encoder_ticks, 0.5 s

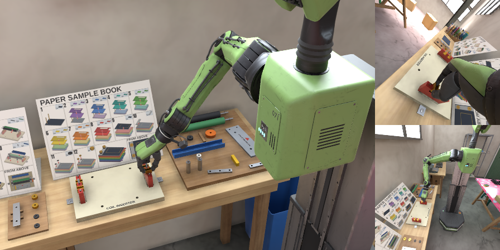R joints -49 68 104 -22 65, 301 -463 83, 2 -13 -99, 100 -3 2, 7, tips 15 31 124, 16 62 126, 7 44 66, -10 42 58. Torso joints 861. Base. Camera 523 616 1052, -26 -77 -58, -94 33 -1
1494,2824,3231,1801,2785,7,15,31,124,16,62,126,7,44,66,-10,42,58,861,0,0,2048

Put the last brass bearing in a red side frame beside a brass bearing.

1492,2826,3210,1842,2803,0,16,38,122,17,56,124,7,45,66,-10,42,58,861,0,0,2048
